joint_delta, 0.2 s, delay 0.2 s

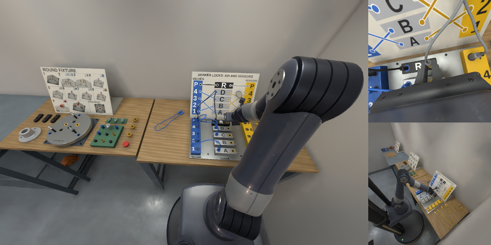R joints 15 30 107 41 16 -57, 533 -85 74, 54 4 -84, 9 -100 0, 13. Torso joints 502. Base. Camera 17 158 662, 63 4 -78, 6 -100 0

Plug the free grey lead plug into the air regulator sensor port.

R500518506562483436487 B500500500
